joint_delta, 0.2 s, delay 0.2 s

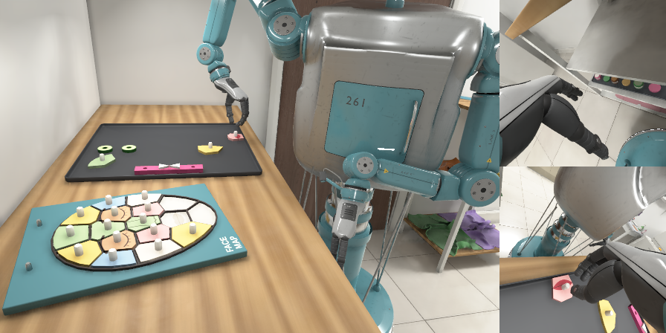R joints 45 147 -121 130 159 -46 -162, -3 -402 866, 1 0 -100, 34 94 0, 17, tips 15 31 124, 24 63 126, 7 63 125. L joints 16 10 -75 109 -20 -93 73, 267 -21 654, -14 0 -99, -99 0 14, 96, tips 15 12 123, 21 -106 124, 4 -106 125. Torso joints 240. Base. Camera 975 -53 1181, -87 -26 -42, -31 95 6

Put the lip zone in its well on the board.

R504497493495495500500501t500500500 B500500500
